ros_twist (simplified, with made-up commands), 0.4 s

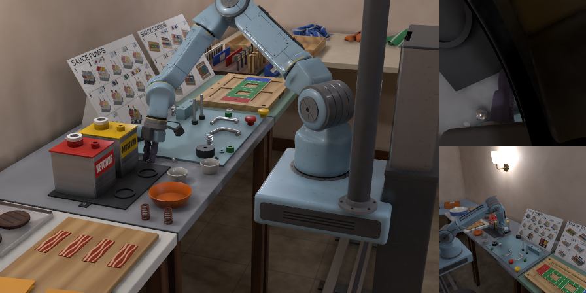R 553 27 9, 8 28 -96, 97 -25 0, 12. Base. Camera -178 1432 688, 32 -87 -38, -94 -34 -1

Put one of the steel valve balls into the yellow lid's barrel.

twist: {linear: {x: 0.005, y: -0.003, z: 0.022}, angular: {x: 0.00, y: 0.00, z: -0.02}}
gripper: {position: 0.000}
cmd_vel: {linear: {x: 0.000, y: 0.000}, angular: {z: 0.000}}
